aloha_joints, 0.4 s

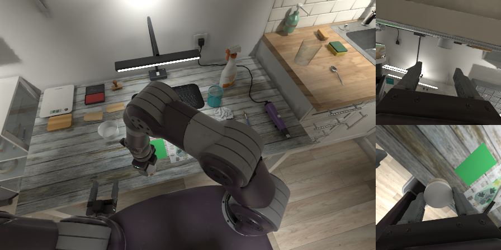R joints -43 36 38 88 0 17 167, 335 73 103, 1 1 -100, 83 -55 0, 62. L joints 72 66 81 61 -80 -90 -26, 312 256 74, 99 -15 -8, 15 99 -4, 72. Torso joints 771. Camera 8 -14 873, 53 -13 -84, -24 -97 0
[1.259, 1.147, 1.420, 1.070, -1.394, -1.579, -0.454, 0.77, -0.758, 0.635, 0.655, 1.531, 0.004, 0.304, 2.911, 0.66, 0.771]

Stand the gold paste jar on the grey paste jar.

[0.649, 0.806, 1.428, 1.409, -0.607, -1.694, -0.223, 0.77, -0.564, 0.519, 0.749, 1.699, -0.022, 0.168, 2.908, 0.55, 0.771]
